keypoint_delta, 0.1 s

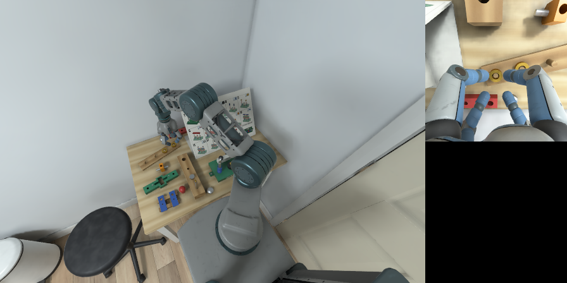R -237 723 583, 1 100 0, -95 1 31, 43, tips 0 -31 157, 31 0 158, 0 31 158, -31 0 157. Base. Head -28 52. Camera 794, 0 79 62, 100 0 0

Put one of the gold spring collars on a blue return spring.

R502513500494501502503500499i500500500m500500500r500500500 B500500500 E501500
